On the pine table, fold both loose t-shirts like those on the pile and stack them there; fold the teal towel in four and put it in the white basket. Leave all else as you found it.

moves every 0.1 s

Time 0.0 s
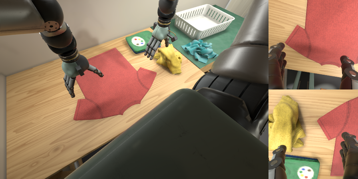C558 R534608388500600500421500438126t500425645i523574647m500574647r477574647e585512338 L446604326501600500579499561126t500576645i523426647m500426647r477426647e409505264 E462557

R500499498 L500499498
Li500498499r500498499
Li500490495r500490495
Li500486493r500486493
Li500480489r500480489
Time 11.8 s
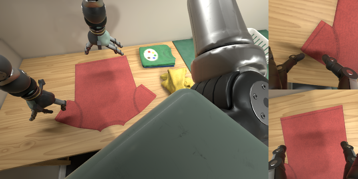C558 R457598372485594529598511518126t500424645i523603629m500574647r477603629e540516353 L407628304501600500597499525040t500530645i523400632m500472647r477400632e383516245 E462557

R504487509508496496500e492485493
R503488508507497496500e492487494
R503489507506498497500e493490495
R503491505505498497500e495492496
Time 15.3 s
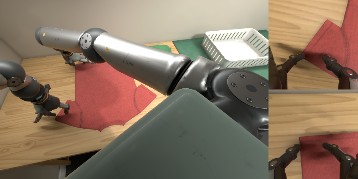C558 R408639391494593537597497524050t500461645i523603629m500529647r477603629e473554323 L406639304496600499597504524040t500530645i523400632m500472647r477400632e383524249 E462557

R501503499t500507500m500499500e495512491
Rt500507498i500499501m500487497r500499501e499503498 L502499499
R504498498500500500500t500501500i500500501m500499500r500500501
Rt500503500
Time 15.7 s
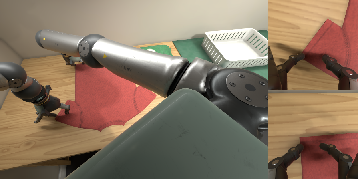C558 R407639391494593537597497524038t500467645i523603629m500523646r477603629e471557320 L406639304496600499597504524040t500530645i523400632m500472647r477400632e382525249 E462557

Rt500503500
Rt500503500
hold
Rm500501500
L502498500
hold
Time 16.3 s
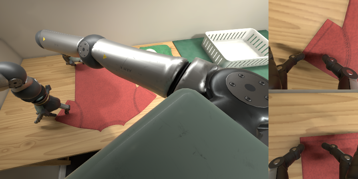C558 R407639391494593537597497524040t500470645i523602629m500528646r477602629e471557320 L406639304496600499597504525040t500530645i523400632m500472647r477400632e382524249 E462557

L502499500
L502499500
hold
hold
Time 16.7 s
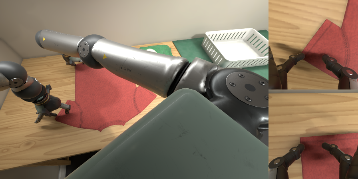C558 R407639391494593537597497524040t500470645i523602629m500528646r477602629e471557320 L406639304496600499597504525040t500530645i523400632m500472647r477400632e383524249 E462557

R503500499 L501500500
R503501499 L501501499
R504502499 L501502499
R504502499 L500502499
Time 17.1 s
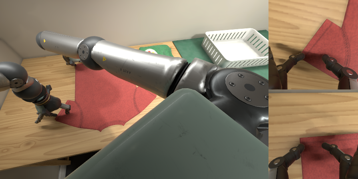C558 R407640391494593537597497524040t500470645i523602629m500528646r477602629e471558319 L406640304496600499597504525040t500530645i523400632m500472647r477400632e383525249 E462557

R503502499 L501502500
R503502499 L501502500
R504501499 L501502499
R503501500 L501502499
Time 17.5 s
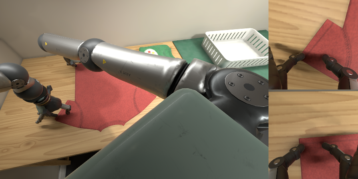C558 R407642392494593537597497524040t500470645i523602629m500528646r477602629e471560319 L406641304496600499597504524040t500530645i523400632m500472647r477400632e383526250 E462557

R503501500 L501502499
R504501498 L500502500
R504502498 L500502500
L501503499
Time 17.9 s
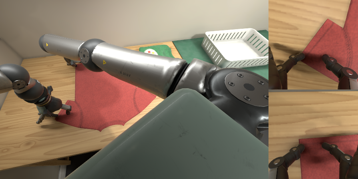C558 R407642392494593537597497524040t500470645i523602629m500528646r477602629e471560319 L406642304496600499597504524040t500530645i523400632m500472647r477400632e382526250 E462557

hold
hold
Re503494505
Lt500501501
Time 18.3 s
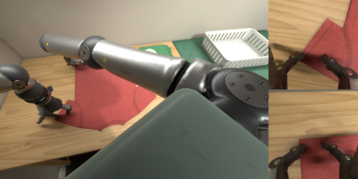C558 R407642392493593537597497524040t500471645i523602629m500528646r477602629e472558321 L406642304497600499597503524039t500529644i523400632m500472647r477400632e382527250 E462557

hold
R505502498500499501500 L499502499500500499500
R505502498500499502500t500500501 L499502499500500498500t500502501
R505502497500499502500 L500502499501500497500
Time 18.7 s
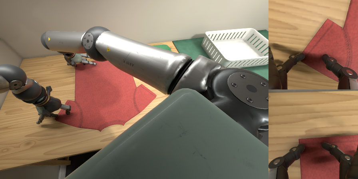C558 R407642392491592537597499525040t500470645i523602629m500528646r477602629e474554325 L406642304499600500597501525040t500530645i523400632m500472647r477400632e381527249 E462557

R505503497500498503500 L500502499501500497500
R504503497 L501501499500499498500
hold
R502503498m500502501 L501502500
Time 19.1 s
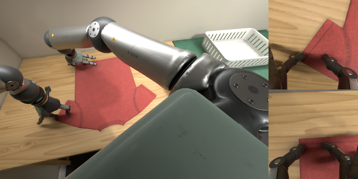C558 R407642392488592538597502526039t500470645i523602629m500527646r477602629e478550330 L406642304502600500597498525041t500530645i523400632m500472646r477400632e380527247 E462557

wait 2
R502504498
Rt500500499m500502501
Lt500499500m500499501
Rm500503502
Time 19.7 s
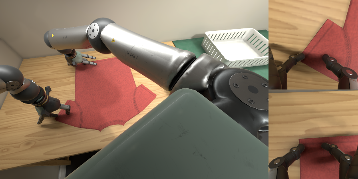C558 R407642392488592538597502526039t500470645i523602629m500527646r477602629e478551330 L406642304502600500597498525040t500530645i523400632m500472646r477400632e380527248 E462557

hold
hold
R502504498499501499500m500504502 L501502499500501500500
R502504498499501498500 L501502500500501501500
Rm500505502
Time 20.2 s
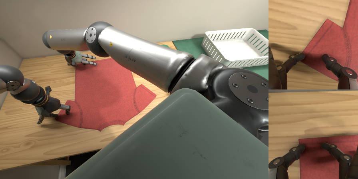C558 R407642392490592538597500525039t500470644i523602629m500527647r477602629e476553327 L406642304501600500597499524040t500530645i523400632m500472646r477400632e380527248 E462557

Rm500502501 L501502499500500501500t500498500i500497497m500500501r500497497
Rt500501500m500498499 Lt500497499m500503499
R504504498t500506499i500498501m500489497r500498501 L502502500t500490498i500499499m500513497r500499499
Rt500516496i500496503m500476492r500496503 L502502500t500482494i500501501m500526491r500501501
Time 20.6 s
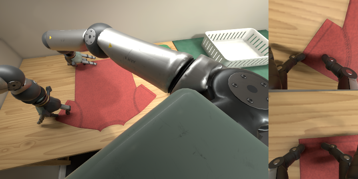C558 R407642392490592538597500525036t500471644i523602630m500524646r477602630e476552327 L406642304500600501597500524035t500528645i523401633m500475646r477401633e380527248 E462557

R505503499t500526491i500494505m500464483r500494505 L503501500t500474490i500504503m500536483r500504503
R506503499t500529489i500494505m500465481r500494505 L503501500t500475490i500505504m500532484r500505504
R506502500t500521492i500494505m500480490r500494505 L503501500t500485495i500506505m500514495r500506505
R506501499t500512497i500494505m500491498r500494505 L503501500t500491499i500507505m500506500r500507505
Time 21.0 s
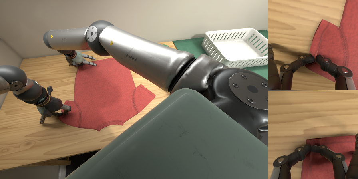C558 R408643392490592537597500525000t500486641i523595635m500501637r477596634e477552328 L407643304500600500597500525000t500513641i523406637m500496639r477406637e381527248 E462557

R506501499t500507499i500493504m500497502r500493505 L503501500t500495500i500505503m500502502r500505503
R505502500t500505499i500493504m500499502 L503502500t500497500i500504502m500500502r500504502
R504503500t500504500i500494504m500501503r500494504 L503503500t500498500i500503502r500503502
R504503500t500502501i500493504m500502503r500493504 L503503500t500500501i500505503m500500501r500505503
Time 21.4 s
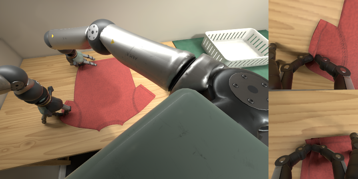C558 R409642393491592537597500525000t500487642i523588640m500503641r477592637e478551329 L408643305500600501597500525001t500511642i523412640m500493643r477412640e381528249 E462557

R504503500i500493504r500493504 L503502500t500500501
R504504501t500504500i500497502m500498500r500493504 L504502501t500496500i500501500m500507498r500501500
R504504501i500498501r500493504 Lt500492498i500500499m500513495r500500499
R505504500t500507498m500493497 L503503500t500485493i500501500m500524487r500501500
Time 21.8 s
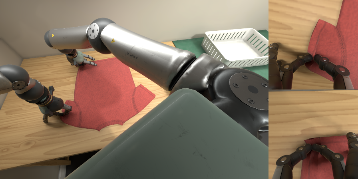C558 R410642393491592537597499525000t500488643i523583643m500503643r477590639e478551330 L408643305500600501597500524000t500510642i523416642m500492643r477416642e381528250 E462557

R505504500t500508497i500500499m500492496r500493504 L503503500t500483491i500504502m500528484r500504502
R504504500500500501500t500514494i500500499m500483491r500493504 L504502500t500479488i500505503m500533478r500505503
R504503500t500516493i500499500m500480489r500493504 L504502500t500478488i500505502m500534478r500505502
R504504500t500523487i500498501m500470479r500493504 L504502500t500478487
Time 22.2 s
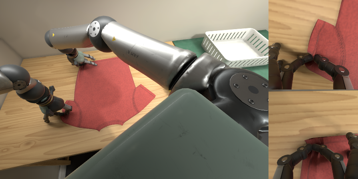C558 R411642393492592538597498525000t500489643i523581643m500503643r477587640e479550331 L409642305500600500597500524000t500509642i523420644m500492643r477420644e382528250 E462557

R504504500t500525486i500497501m500468477r500493504 L504502500i500502501r500502501
Ri500497501m500468476
R502504500i500498501r500493504
L502503500
Li500501500
R501504500
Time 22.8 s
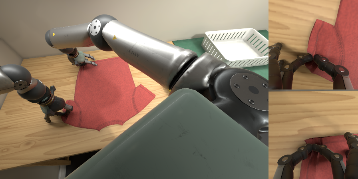C558 R412642393492592538597498525000t500490643i523578645m500503643r477585642e479549332 L410643305500600500597500524000t500509642i523423645m500492643r477422645e382528251 E462557

hold
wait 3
R502502500 L502499500
R502499500 L503495500
R502497500500500503500 L503491500
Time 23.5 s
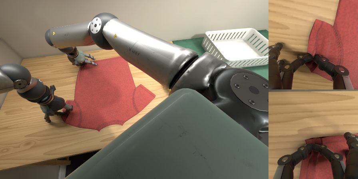C558 R412641393492592537597498525000t500490643i523578645m500503643r477584642e480548332 L410642305500600500597500524000t500509642i523423645m500492643r477422645e382527250 E462557

R503494500e509499508 L503488500m500534477
R503492500 L503487500499499500500
R503492500500500502500t500523487i500499500m500470479r500497501 L502488500
R502492499t500518491i500497501m500477486r500497501 L502489500
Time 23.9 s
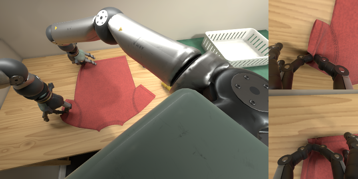C558 R413639393490592538597501525000t500490643i523577645m500503643r477579645e483546335 L411637305500600499597500525000t500509642i523423645m500492643r477422645e383524249 E462557

R502494499500500501500t500512495i500496502m500485492r500496501 L502491500
R502496499t500510496i500498501m500487494r500497501 L501494500
Rt500511495i500501500r500499500 L501498499
Rm500486493r500501500
hold
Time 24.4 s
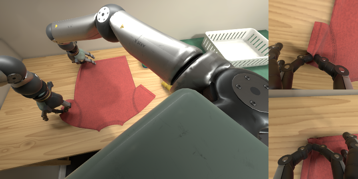C558 R413638393489592538597501525000t500490644i523576646m500503644r477577646e485545336 L412635305500600499597500525000t500509642i523423645m500492643r477422645e383523249 E462557

hold
Ri500501499
R502499499
L500500499
Rr500501500
R502499499
hold
Rr500500499
